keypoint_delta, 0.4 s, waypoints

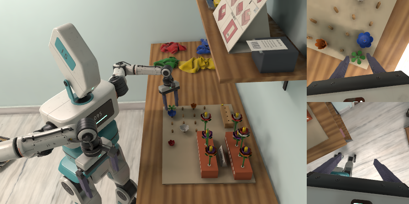R -250 824 608, 0 100 0, -59 0 -81, 128. L 35 1121 1388, 7 99 -12, -89 0 -46, 68. Base. Camera 1164, -5 61 79, 100 8 0

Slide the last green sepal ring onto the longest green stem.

R500500500 L500497500514500507488500493 B500500500
